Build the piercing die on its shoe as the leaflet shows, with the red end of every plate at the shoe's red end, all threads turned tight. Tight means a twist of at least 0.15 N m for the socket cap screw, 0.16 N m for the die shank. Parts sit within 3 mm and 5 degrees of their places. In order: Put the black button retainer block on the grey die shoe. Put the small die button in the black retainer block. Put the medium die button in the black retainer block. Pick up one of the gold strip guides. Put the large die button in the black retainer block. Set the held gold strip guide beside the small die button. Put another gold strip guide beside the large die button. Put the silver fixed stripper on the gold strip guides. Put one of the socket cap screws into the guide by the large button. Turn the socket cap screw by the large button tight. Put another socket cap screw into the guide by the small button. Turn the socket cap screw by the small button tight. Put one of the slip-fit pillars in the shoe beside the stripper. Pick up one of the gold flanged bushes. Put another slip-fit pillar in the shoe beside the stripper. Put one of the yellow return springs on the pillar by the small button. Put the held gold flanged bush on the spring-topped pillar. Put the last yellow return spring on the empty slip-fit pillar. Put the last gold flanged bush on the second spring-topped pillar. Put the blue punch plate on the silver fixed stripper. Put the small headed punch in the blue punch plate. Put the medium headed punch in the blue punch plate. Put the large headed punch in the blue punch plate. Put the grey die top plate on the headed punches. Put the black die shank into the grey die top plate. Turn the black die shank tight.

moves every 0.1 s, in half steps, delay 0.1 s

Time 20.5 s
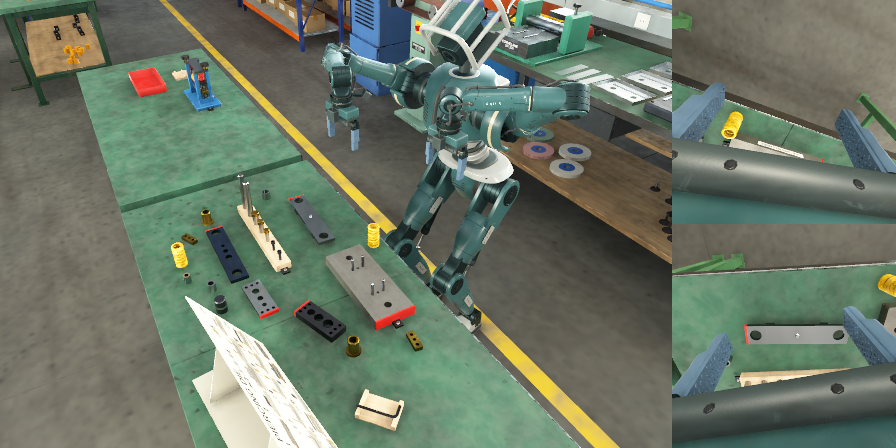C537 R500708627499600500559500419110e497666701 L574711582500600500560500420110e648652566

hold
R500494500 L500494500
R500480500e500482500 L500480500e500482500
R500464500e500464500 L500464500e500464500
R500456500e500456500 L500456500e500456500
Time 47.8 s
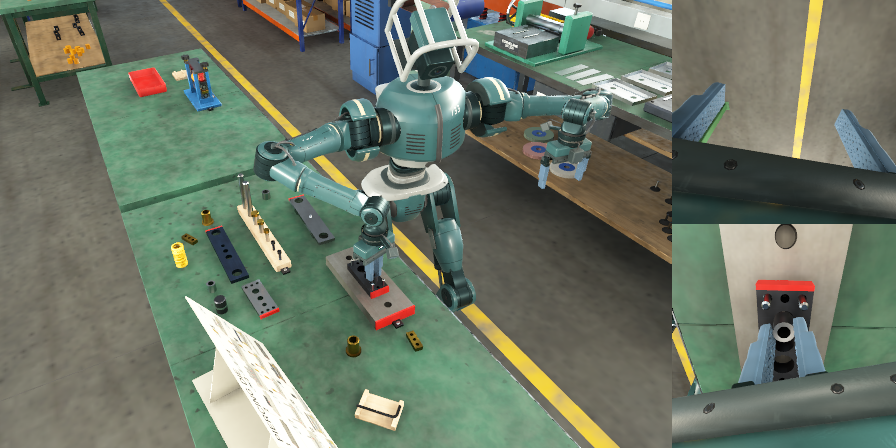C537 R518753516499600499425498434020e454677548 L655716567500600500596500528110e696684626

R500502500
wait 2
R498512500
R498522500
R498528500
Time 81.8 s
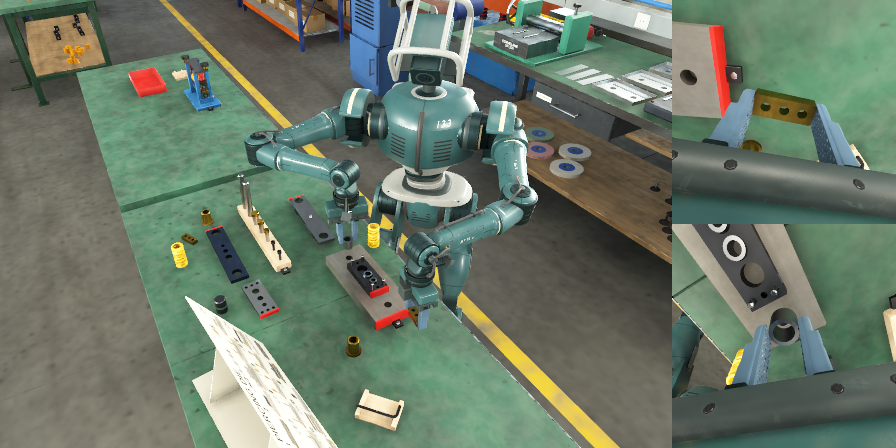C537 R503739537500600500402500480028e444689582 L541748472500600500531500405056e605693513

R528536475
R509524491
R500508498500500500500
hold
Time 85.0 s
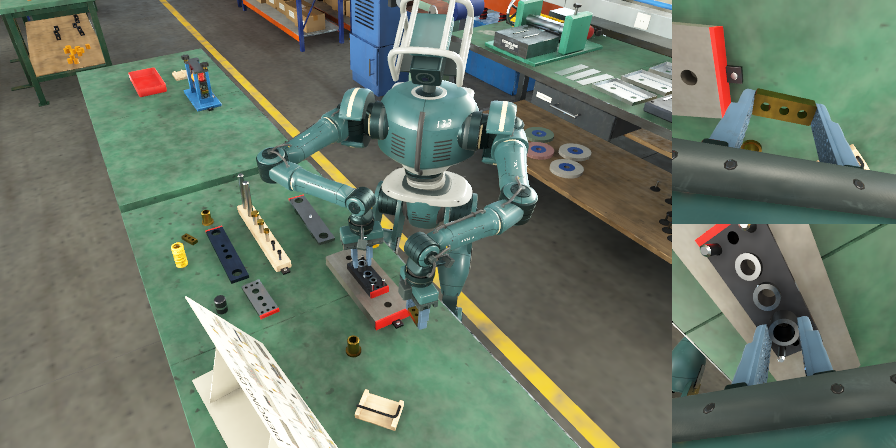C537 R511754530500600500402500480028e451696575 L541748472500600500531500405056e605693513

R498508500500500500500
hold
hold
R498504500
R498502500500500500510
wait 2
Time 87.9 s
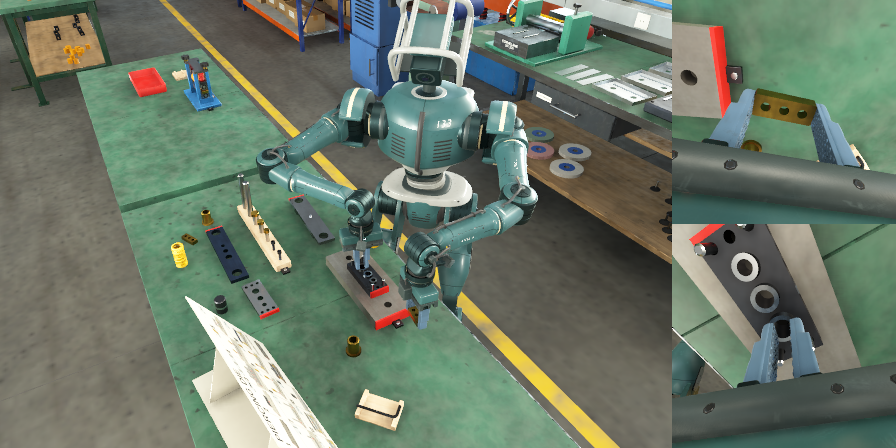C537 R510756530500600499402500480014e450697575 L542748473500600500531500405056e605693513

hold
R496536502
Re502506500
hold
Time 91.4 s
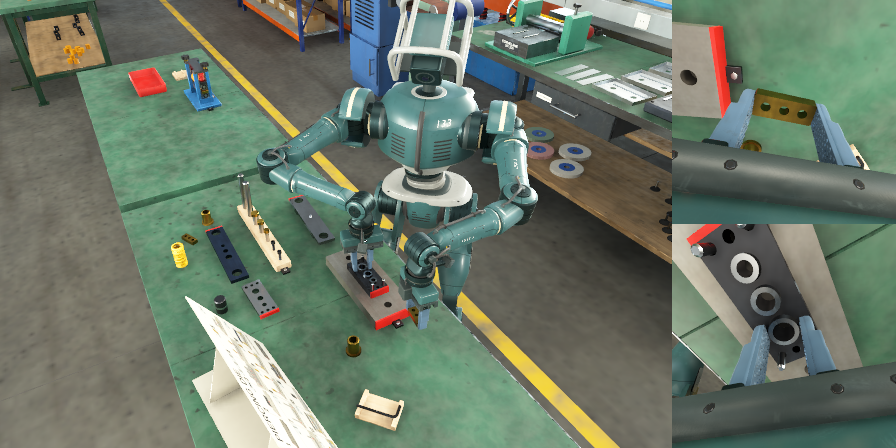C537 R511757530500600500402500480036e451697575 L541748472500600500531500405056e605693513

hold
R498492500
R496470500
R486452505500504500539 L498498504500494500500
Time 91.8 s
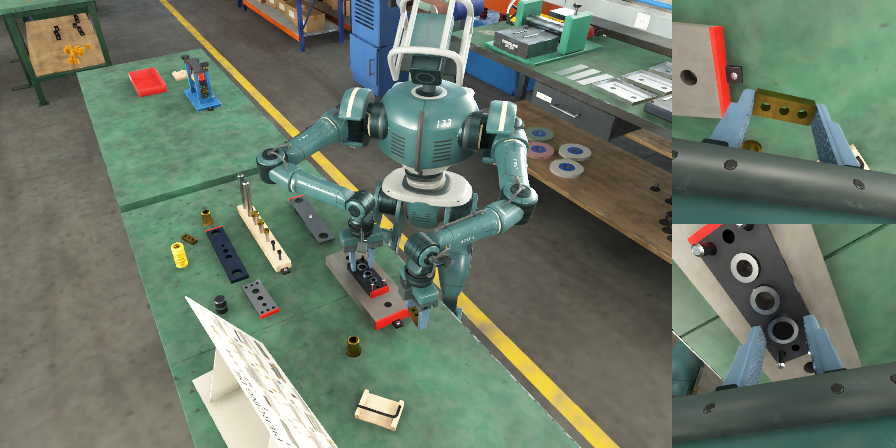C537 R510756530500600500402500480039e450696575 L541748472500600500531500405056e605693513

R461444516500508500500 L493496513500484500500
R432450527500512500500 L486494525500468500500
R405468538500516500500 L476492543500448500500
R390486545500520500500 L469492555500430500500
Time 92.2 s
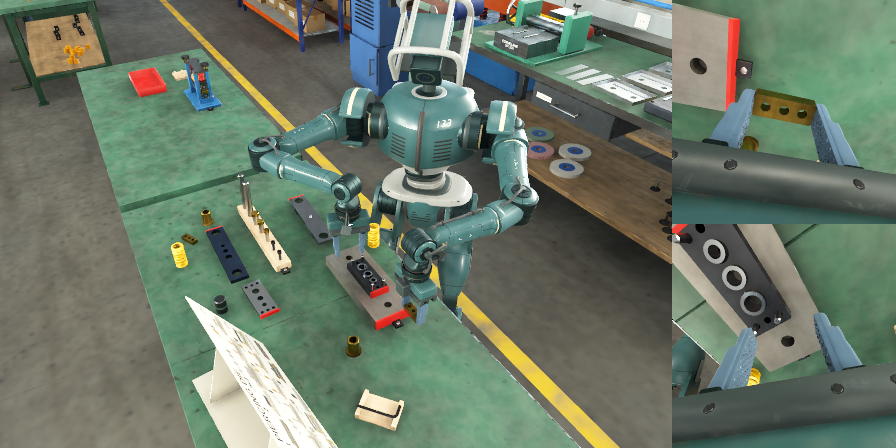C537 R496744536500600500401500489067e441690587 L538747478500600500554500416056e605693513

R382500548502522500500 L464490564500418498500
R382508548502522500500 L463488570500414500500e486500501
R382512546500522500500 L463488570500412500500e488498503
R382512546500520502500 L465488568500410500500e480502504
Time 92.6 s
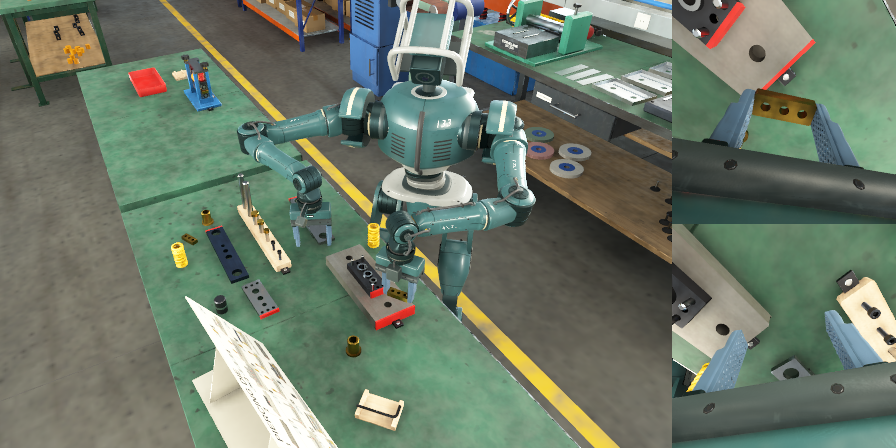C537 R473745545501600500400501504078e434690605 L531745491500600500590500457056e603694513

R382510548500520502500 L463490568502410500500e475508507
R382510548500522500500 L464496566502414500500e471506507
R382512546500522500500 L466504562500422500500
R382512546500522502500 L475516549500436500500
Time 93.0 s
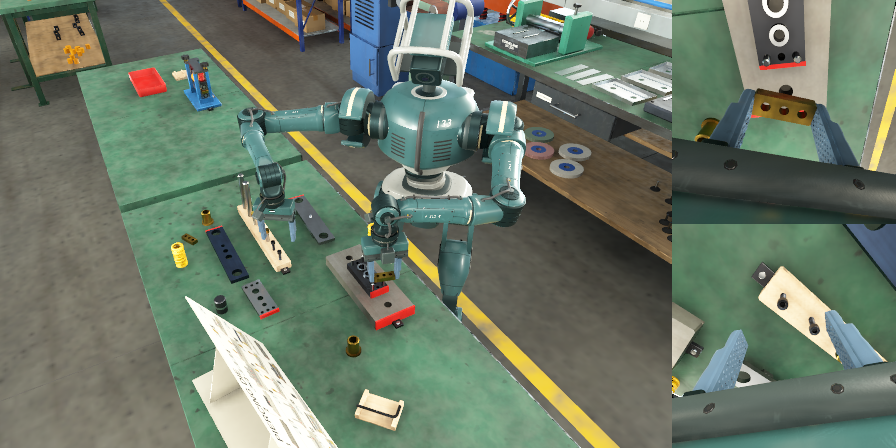C537 R447747556501600500402501520078e431689627 L523743506500600500598500521056e598695514

R384510546500522502500 L485528528500462500500
R382510546500520500500 L493530511500484502500
R384510546500520500500 L498516502
R382512548500522502500 L500504500500498500500
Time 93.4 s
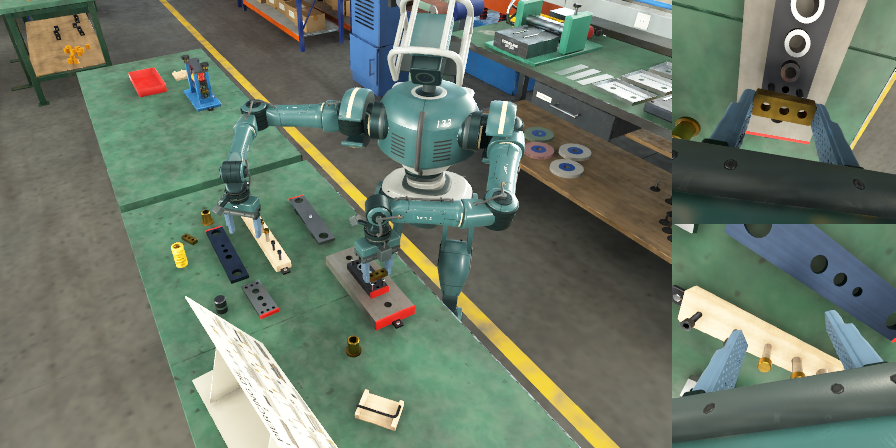C537 R417750568501600500407501538078e432687641 L520749511500600500590500544056e595699516

R384510546500522502500 L500500500
R382510546500522502500
R384512544500520502500
R386516543500520502500
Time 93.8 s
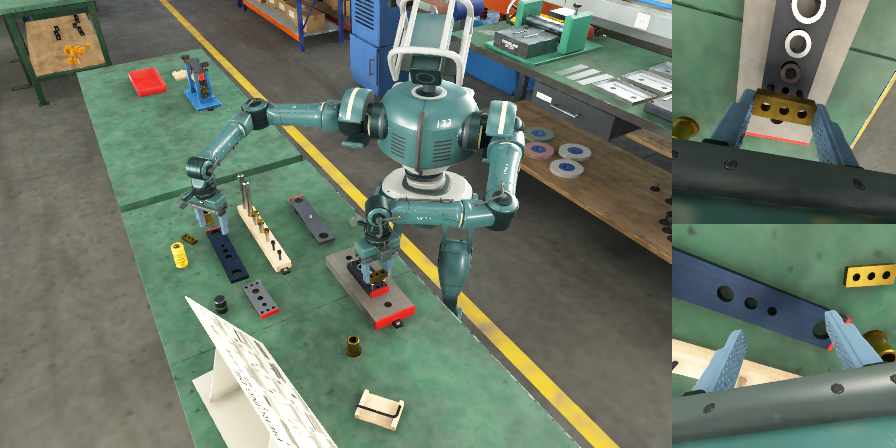C537 R395752577501600500414500551078e433687641 L520749511500600500589500545056e595699516

R395526540500518500500
R419532530500516502500e491508455
R449540517500510502500
R477534506500504502500
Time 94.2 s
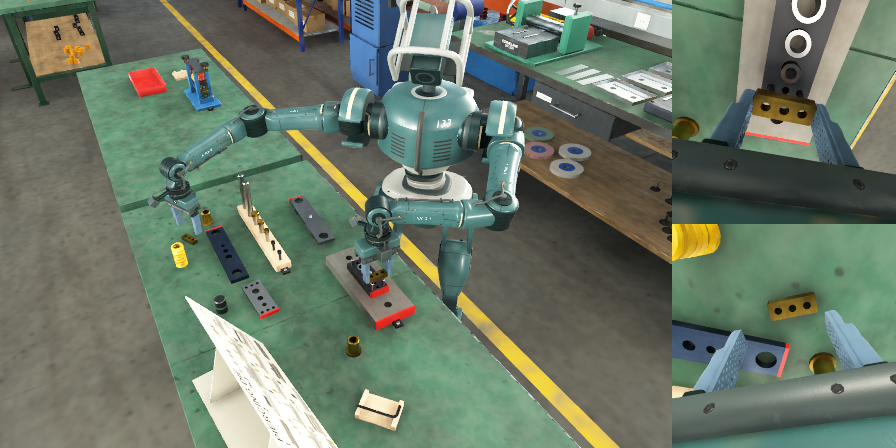C537 R374758586501600500421500562078e431690633 L520749511500600500589500545056e595699516

R492520503
hold
hold
hold
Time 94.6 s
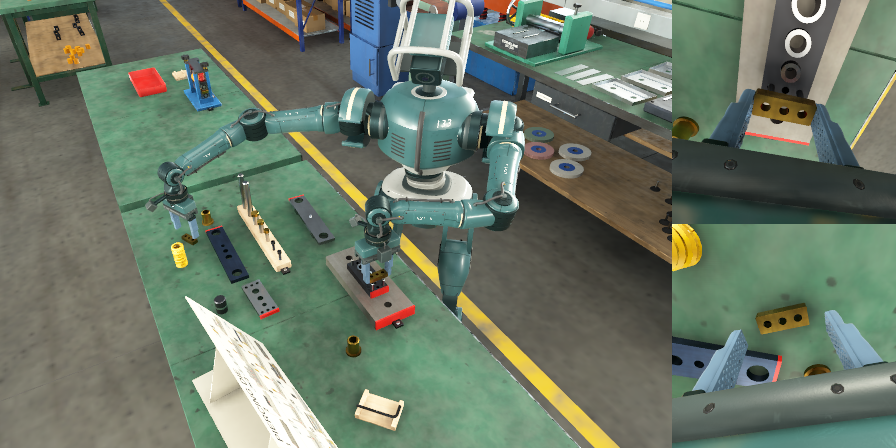C537 R373761586500600500422500562078e431691630 L520749511500600500589500545056e595699516

hold
L502510500
L504522500
L504522500
L502514500
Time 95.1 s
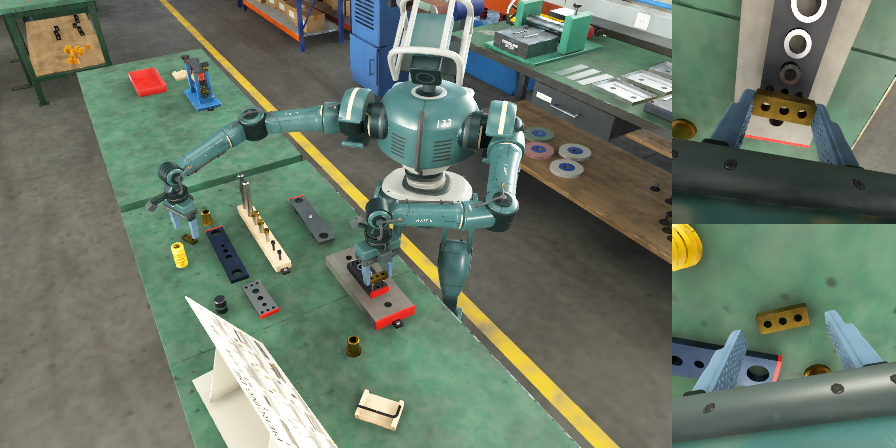C537 R373761586500600500422500562078e431691630 L521751511500600500589500545056e596701516

L500506500
hold
hold
R502516500 L500512500
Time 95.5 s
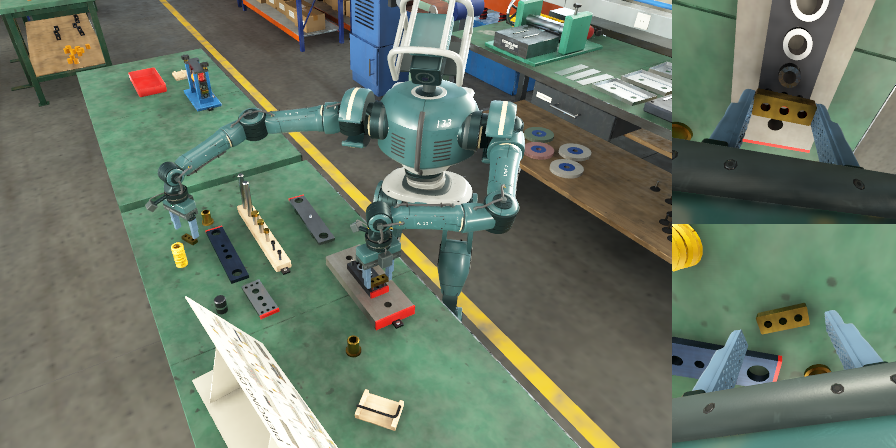C537 R373761586500600500422500562078e431691630 L521753511500600500589500545056e596702516

R504534500 L500522498
R504540500 L498524498
R502534500500500500460 L500518500500498500510
R500518500498500500460 L500510500
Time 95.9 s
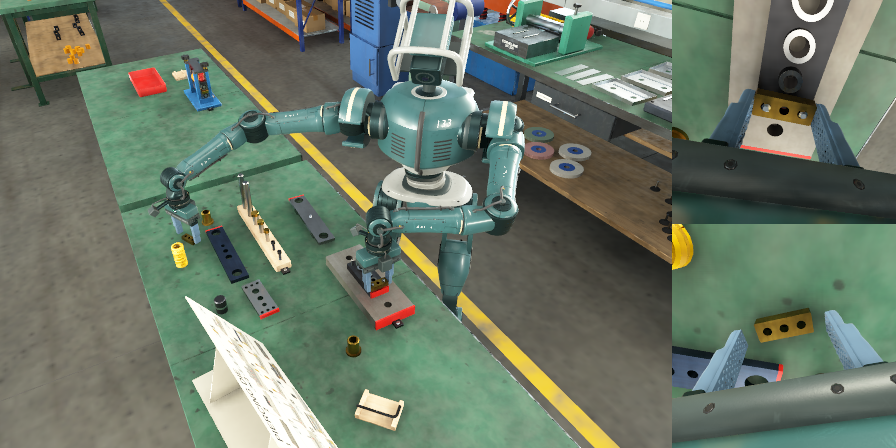C537 R373767586500600500422500562078e431693629 L521757511500600500589500545056e596704517

R500506500498500500460 L500504500
R500500500500500500460
R500500500500500500460
R500500500500500500490
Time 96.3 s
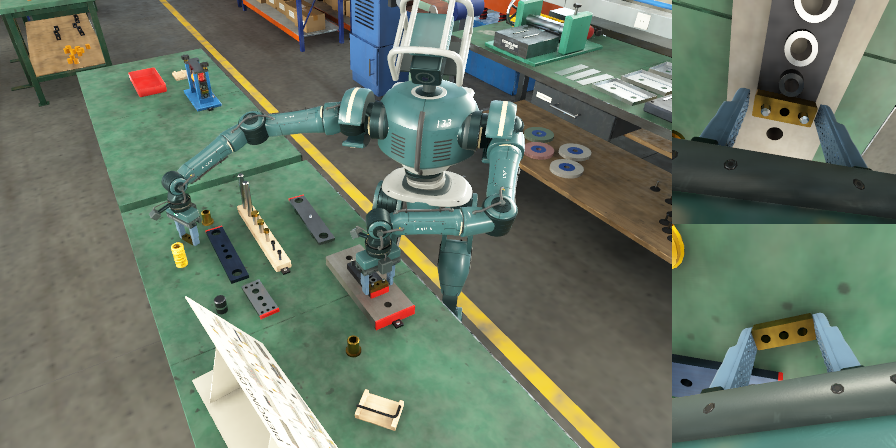C537 R373770586500600500422500562056e431693629 L521758511500600500589500546066e596704517

R500496500500500500490 L500498500
R500476500500500500490 L500482500
R500448500 L500460500
R500418500 L500434500e497460492
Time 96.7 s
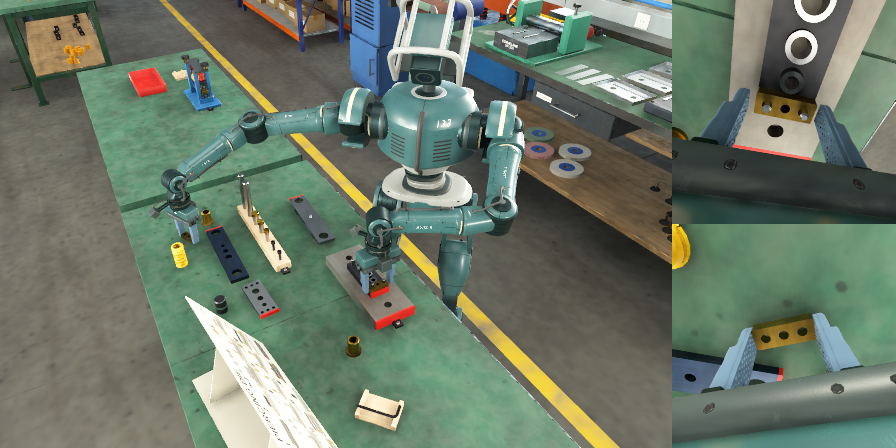C537 R373766586500600500422500562056e431693629 L521756511500600500589500545066e596704517

R500400500 L500420500
R500412500 L502430500
R500438500 L502452502
R500468500 L500474500
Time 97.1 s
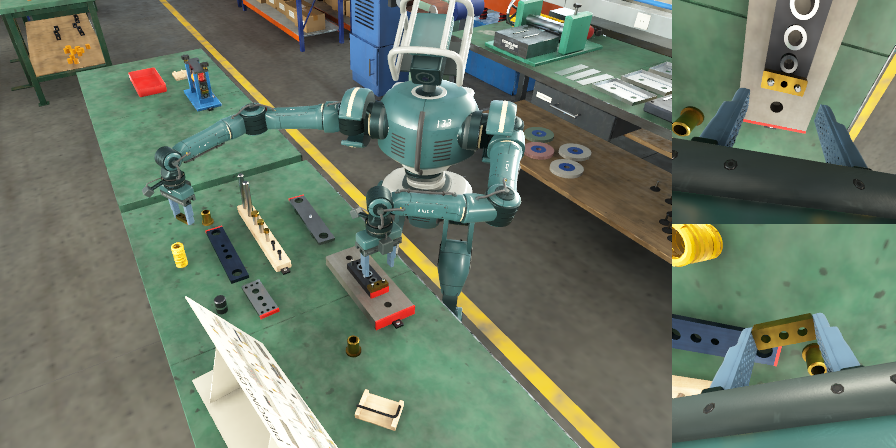C537 R373747586500600499422500562056e431688634 L521741511500600500589500546066e595696515

R500490500
L498500500
hold
hold
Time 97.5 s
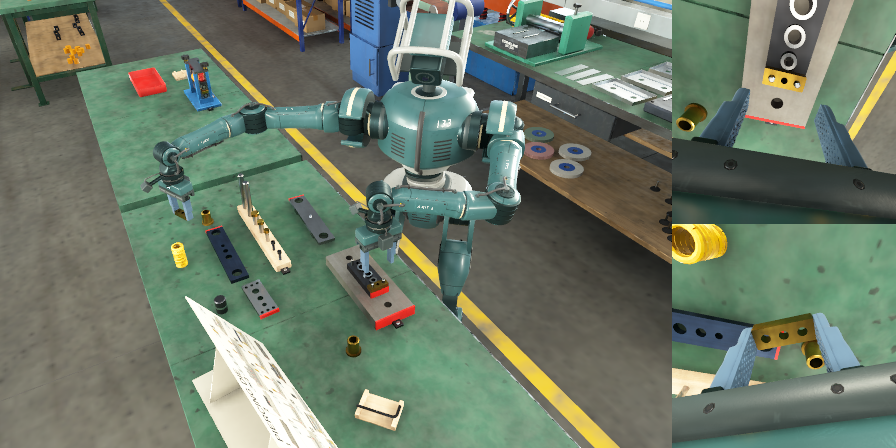C537 R373745586500600500422500562056e431687634 L521739511500600500589500546066e595694515

hold
B500500497
B501501490
B503501479
B505502467
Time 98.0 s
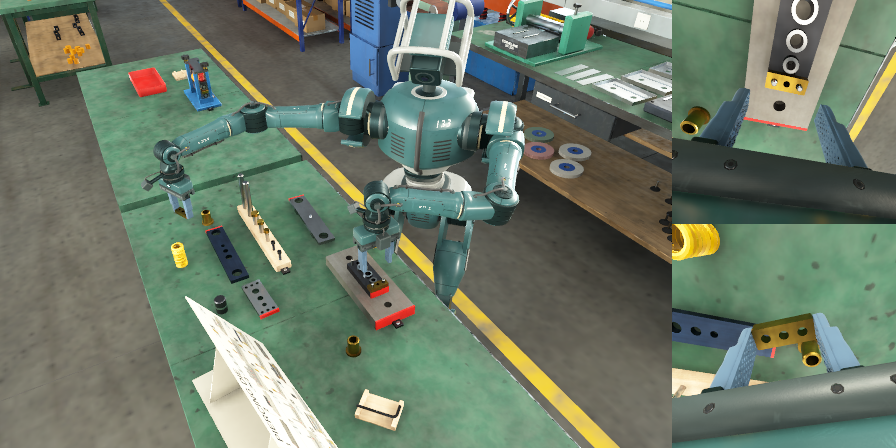C537 R373745590500600500423500564056e432687635 L519739512500600500590500544066e594694515

L500500500 B506503456
B507503447
B509503440
B509504434
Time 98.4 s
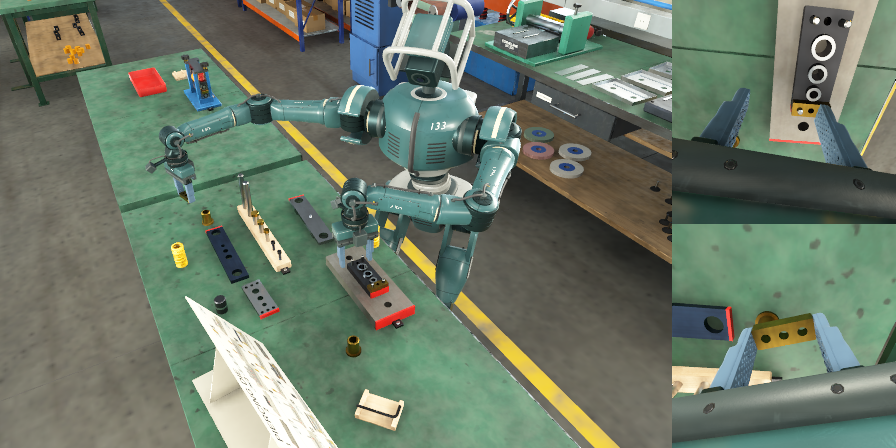C537 R371745619500600500435500576056e437687655 L501738518500600500596500528066e575694508

B510504429
B510504425
B510504425
B511504424
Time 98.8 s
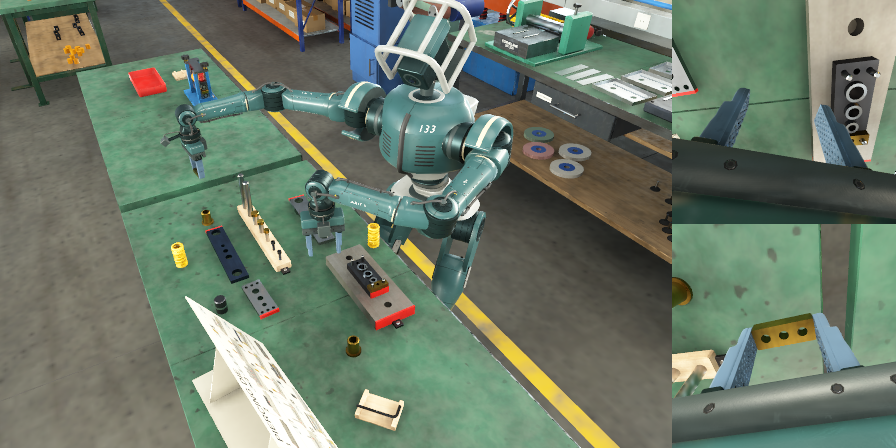C537 R375745654500600500451500587056e445687673 L483739528500600500600500508066e556694504

B511504427
B510504430
B508504436
B507503443
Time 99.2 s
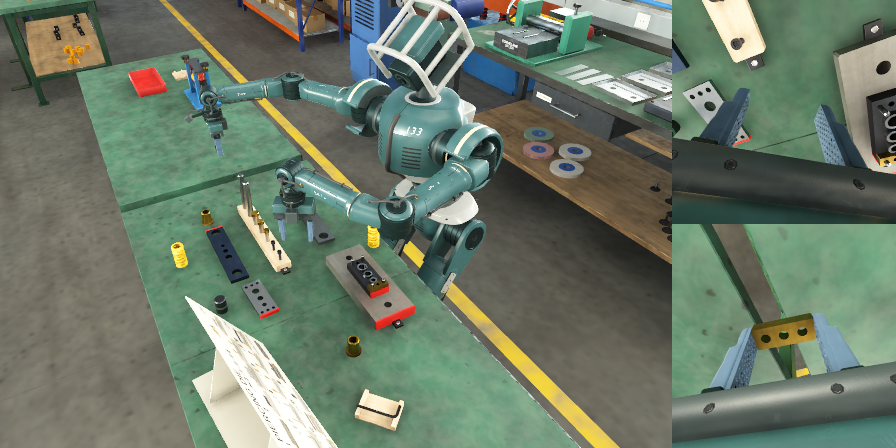C537 R387745691500600499472500596056e460687694 L464739545500600500599500486066e530694505

B507503451
B506503459
B504502469
B502501481
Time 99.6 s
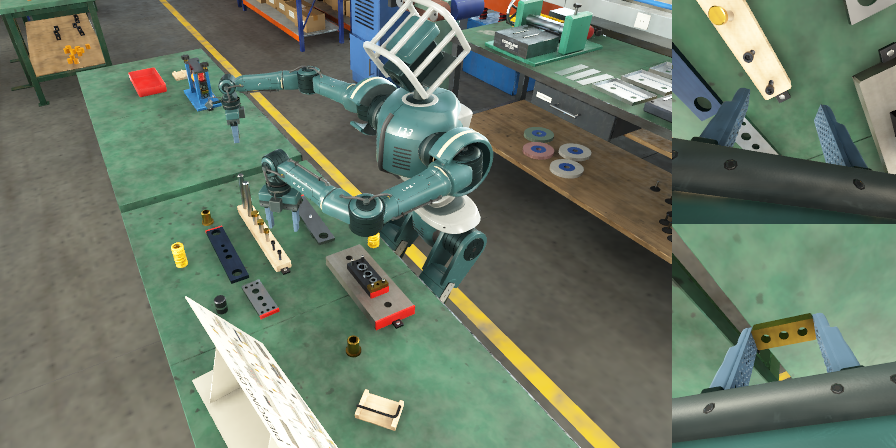C537 R400745713500600499486500599056e474687707 L455739557500600500596500472066e513694508

B501500492
hold
hold
hold
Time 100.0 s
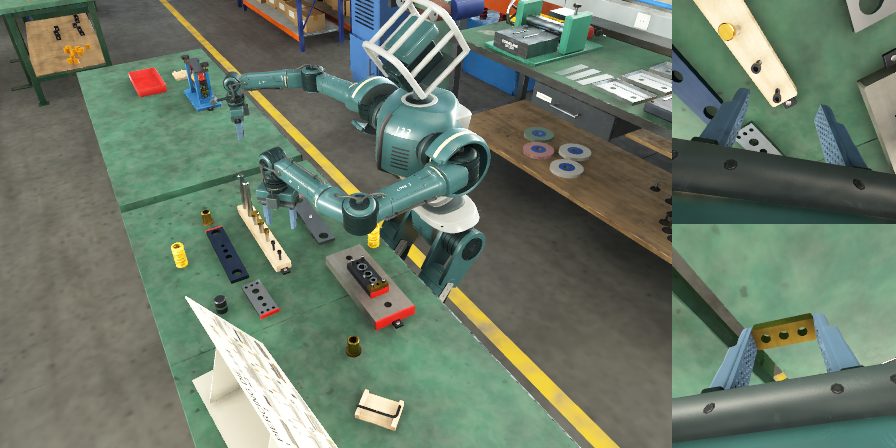C537 R402745716500600500488500599056e477687709 L454739559500600500595500470066e509694510

hold
R510498481500494500500 L508500481
R524498459500488500500 L520500460
R543496431500480500500 L535498432
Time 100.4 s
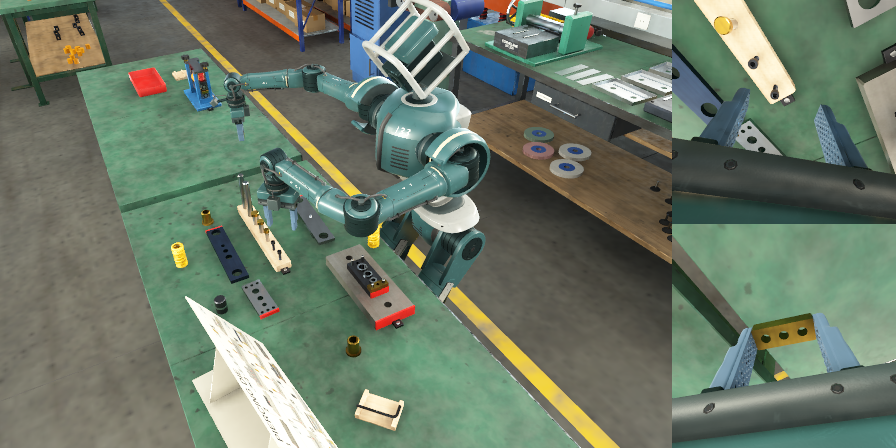C537 R403745714500600500485500599056e478687710 L455739556500600500595500470066e510694508

R557496406500472500500 L545496409
R564496393500468500500 L552496396
R565496389498466498500 L554498392e575500424
R569498385498464498500 L555498390e583496427
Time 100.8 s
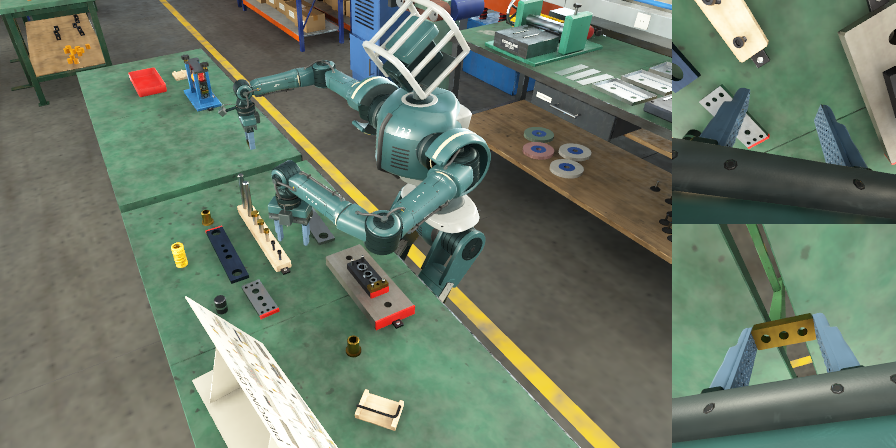C537 R416744693499600500464499593056e486686716 L465738536500600500595500470066e522696493

R569496385500464498500 L555498390e584496437
R567496387500466498500 L556498392e587494445
R567496385498464500500 L555498390
R567498387498464500500 L554496392
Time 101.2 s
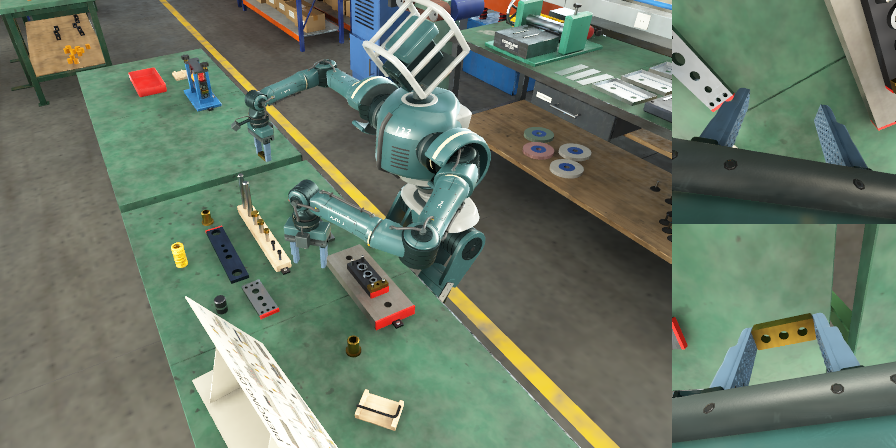C537 R431744668500600500441499580056e488686717 L477737512500600500595500469066e541695479

R567498387500466498500 L554498392
R567496385500466498500 L555498390
R567496385500466500500 L555498390
R567498387500466500500e430508441 L554498392
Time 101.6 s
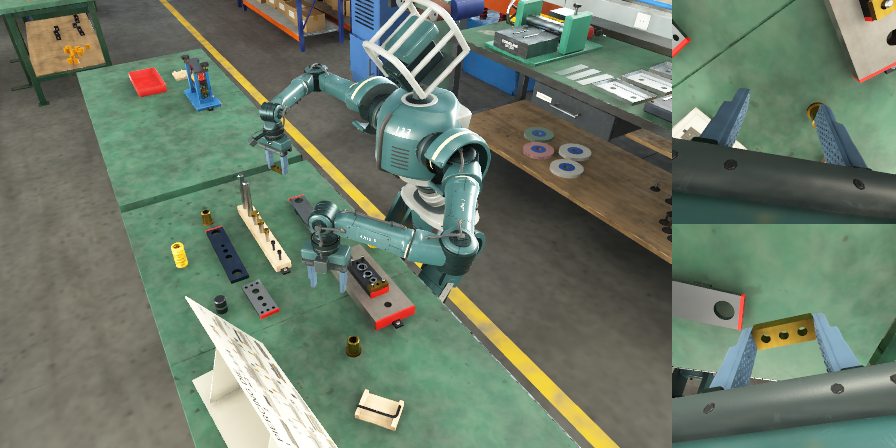C537 R446743642500600500421499562056e480687711 L490737487500600501595500469066e560694471

R567498389498466498500e426502425 L552498392
R565496389498464498500 L552498396e554486495
R567496387500464500500 L549496403e548482497
R567496387500466500500 L537496426e530488499
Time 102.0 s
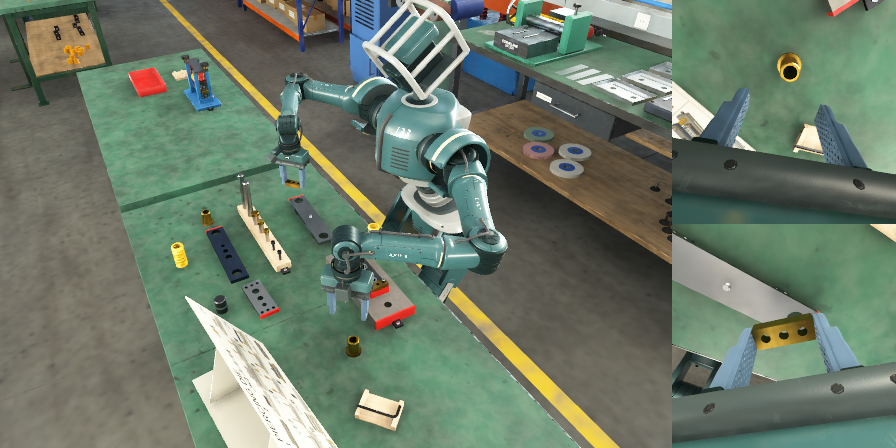C537 R460742617500600500408500538056e463689695 L501736464500600500595500470066e574692469

R567498387500466498500 L525500451e518498500
R565498387498466498500 L512500477
R565496389498466500500
R567496387498466500500 L500500500
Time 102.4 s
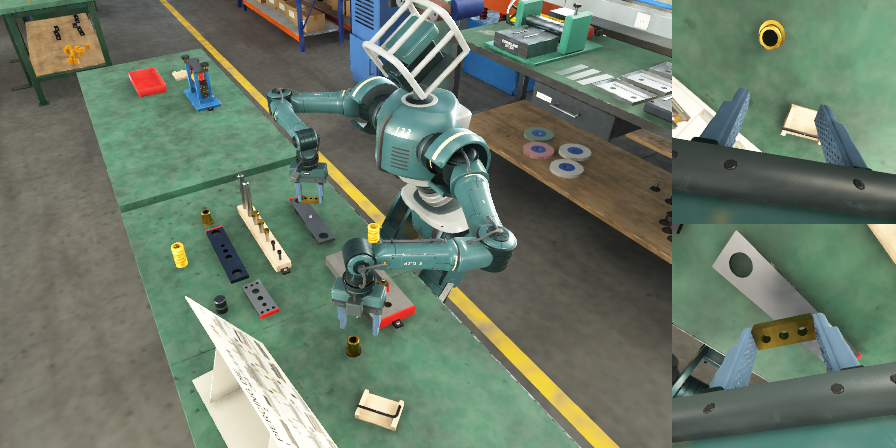C537 R477742589500600500400500509056e449690658 L506736455500600500595500469066e579690469

R567496387498466500500
R567498387500464500500
R565498387500466500500
R565496387498466498500
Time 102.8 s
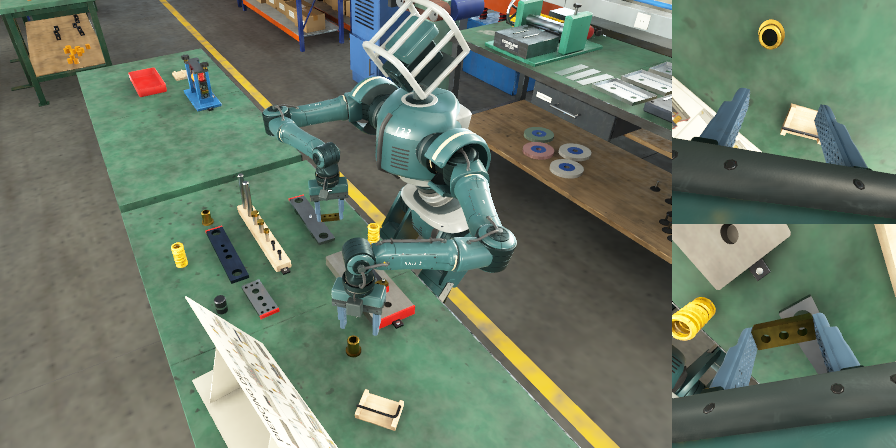C537 R492741564500600501401500483056e452690626 L506736455500600500595500470066e579690469

R565498389498466498500
R562508395498468500500
R553518408498472500500
R534530438498480500500
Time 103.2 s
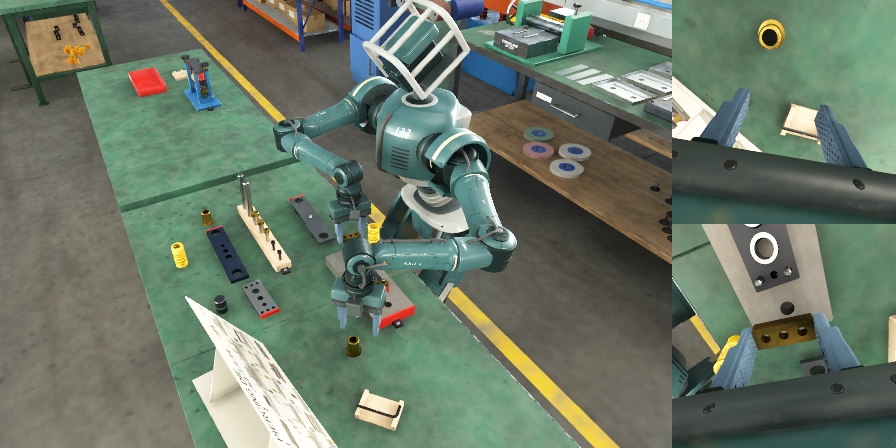C537 R505743543500600501408500462056e460690607 L506736455500600500595500470066e579690469

R515536466498490500500
R503524488
hold
hold
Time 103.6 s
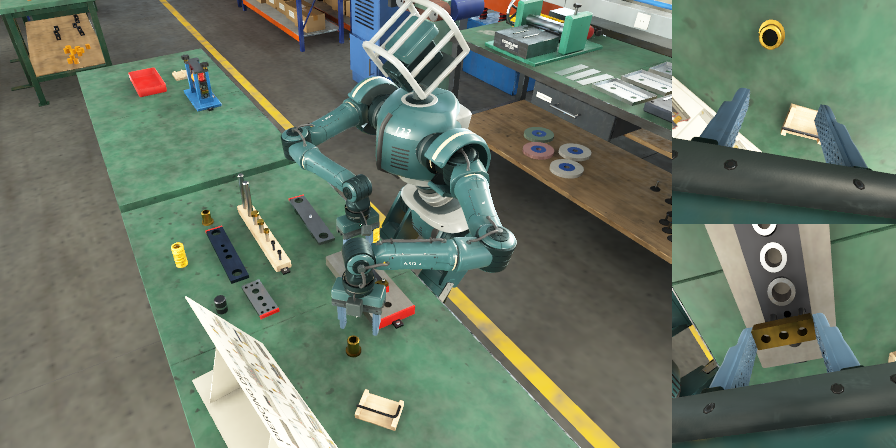C537 R508748537500600500410499456056e467693599 L506736455500600500595500470066e579690469

hold
hold
R496512498
R492522499500498498500
R494520501
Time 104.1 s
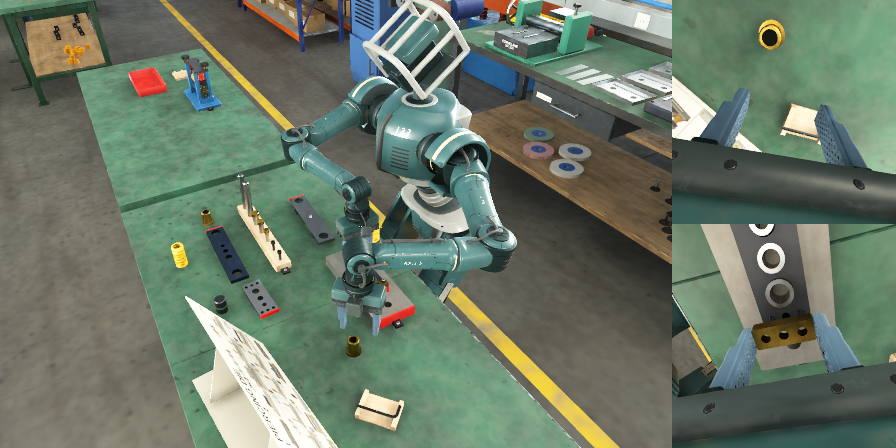C537 R508750537500600500410500455056e467693599 L506736455500600500595500470066e579690469

R498514500
hold
hold
hold
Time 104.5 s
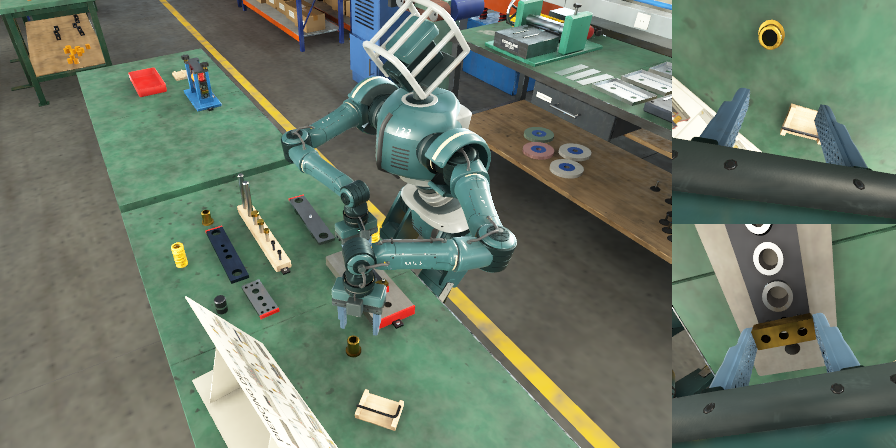C537 R507753537501600500411500455056e466695600 L506736455500600500595500470066e579690469

hold
R500512500
R500524500
R500524500
R500518500500500500510
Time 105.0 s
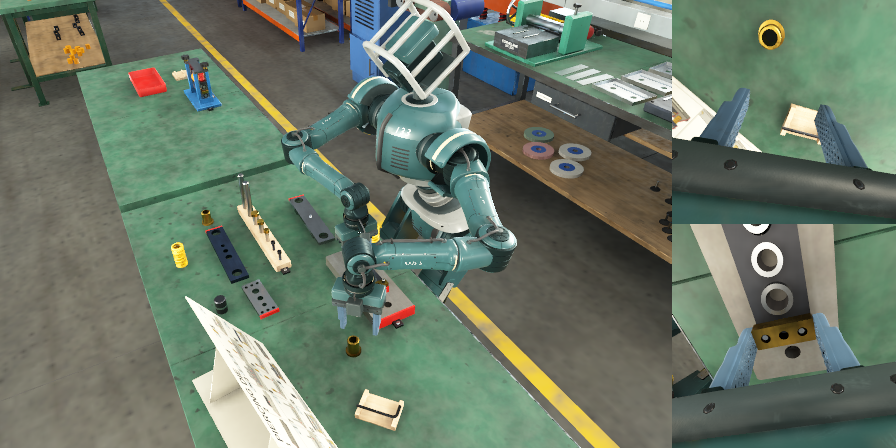C537 R507755537500600500411500455056e466697600 L506736455500600500595500470066e579690469

hold
hold
hold
R500496500 L498500502500502500512
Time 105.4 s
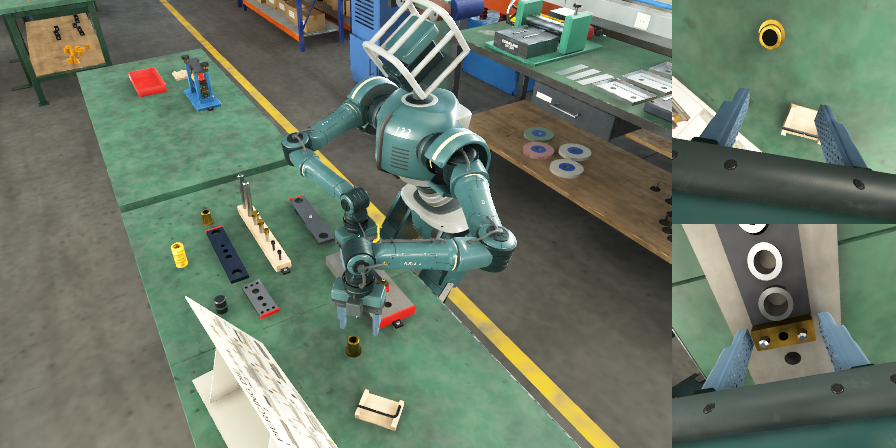C537 R507758537500600500411500455066e467698600 L506736455500600500595500470066e579690469

R500480500 L489504509500510500500
R498460502 L476508522500524500500
R493436511 L458512538500542500500
R488420521 L437516554500560500500
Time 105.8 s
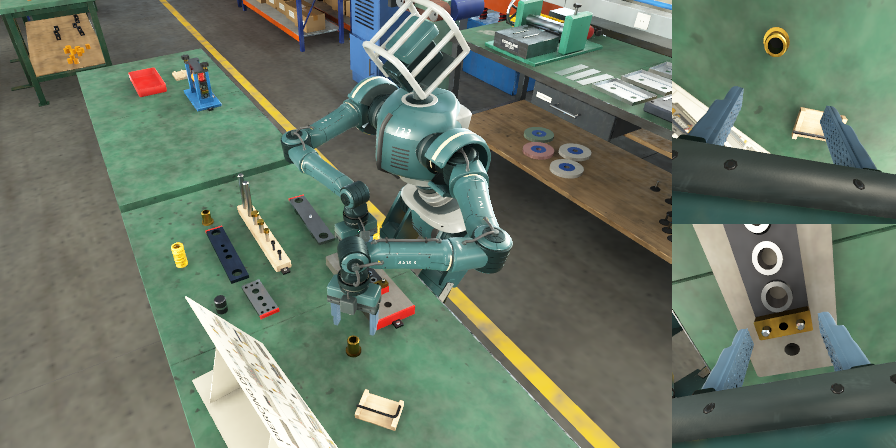C537 R507752537500600500411500455066e466695600 L502737458500600500590500457078e577691469

R476422541 L422520568500574500500
R466436560502500500500 L413522577500582500500
R455446577 L409524579500586502500
R447454592 L408524581500590502500e408508527
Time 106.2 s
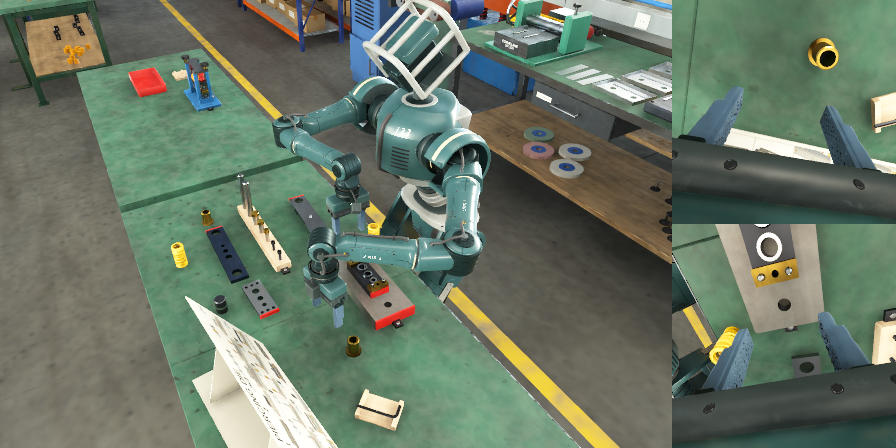C537 R501735548500600500411500455066e460687607 L485742474500600500552500414078e562694471

R443464598e456492601 L410524581500588500500e411502533
R442470602 L408522581500588500500
R440476604 L409524579500588502500
R440480604 L409524579500588502500
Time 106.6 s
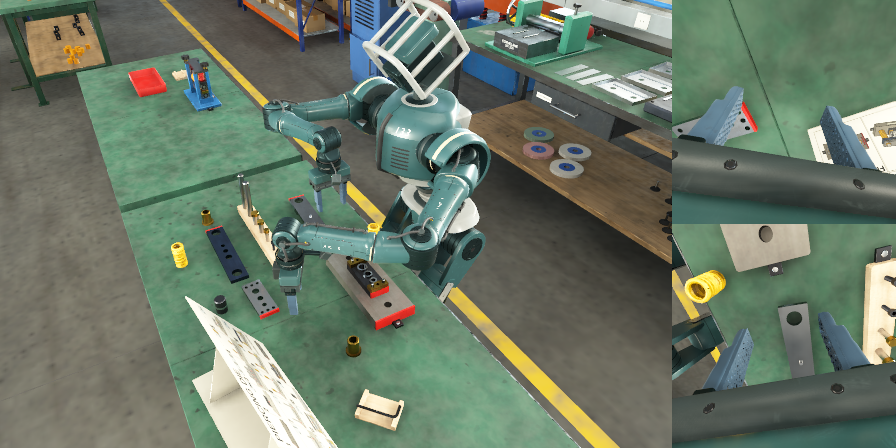C537 R489727569500600500411500455066e450684629 L464747492501600500487501401078e541696479

R442484602 L410524581500590502500
R445486596 L410526581498588502500
R459490572 L421534570498578502500
R473492549 L435540557500562502500
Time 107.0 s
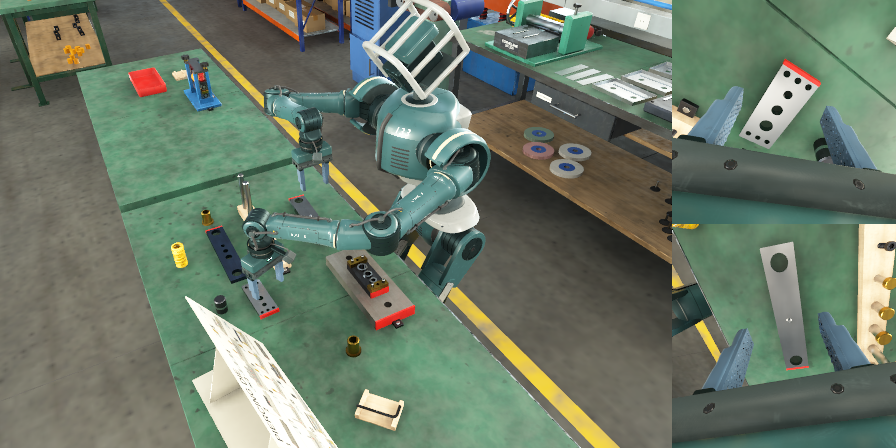C537 R476723592500600500411500455066e449684661 L443754511500600500424500435078e517698499

R486496521 L461542532500538500500
R497500506 L483540514500518500500
L494526503500506502500
hold
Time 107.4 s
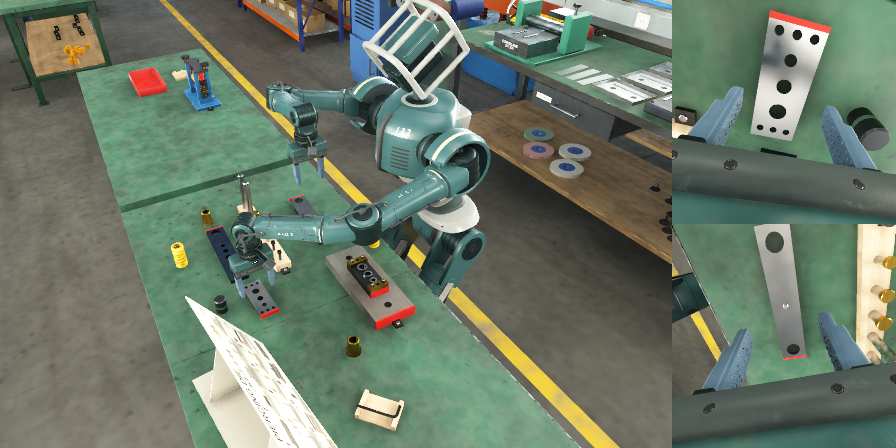C537 R474723595501600500411501455066e450684664 L437762516500600500413500451078e512700507

hold
L502516498
L506534497
L506540497e500514502
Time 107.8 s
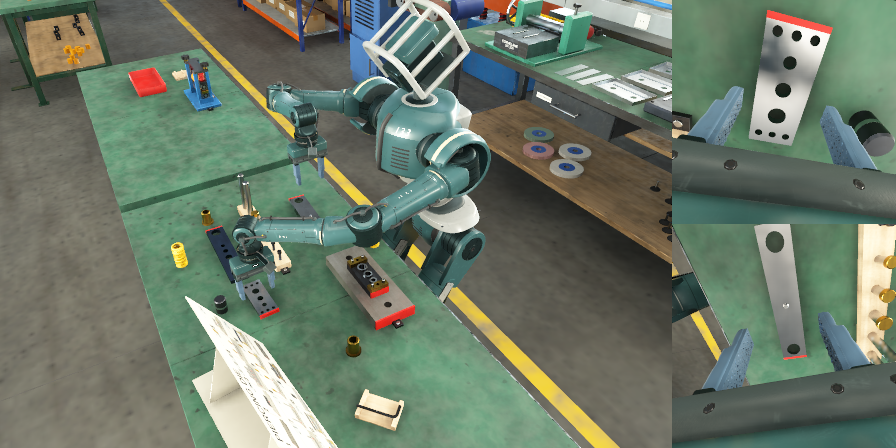C537 R474723595500600500411501455066e449684664 L438765516500600500413500451078e512702507

L502532498e498508504
L500518500
L500508502
hold
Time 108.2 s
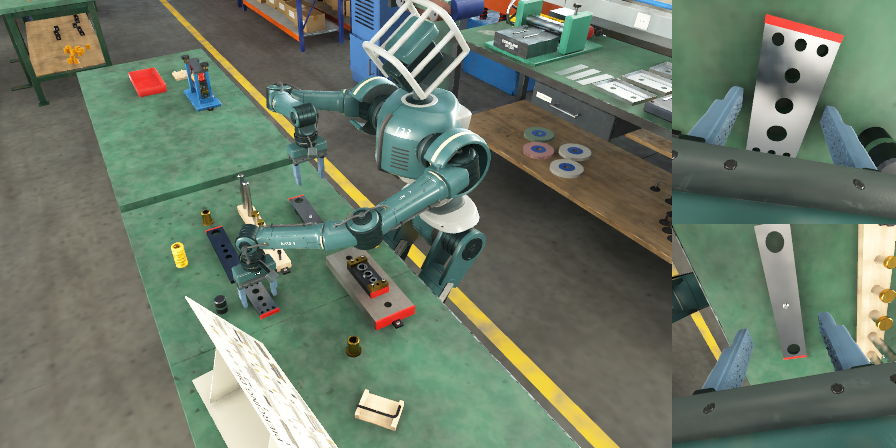C537 R474723595500600500411501455066e449684664 L438771515500600500413500451078e512704508

L500500500500500500460
L500498500500500500460
L500498500500500500460
L500500500500500500460
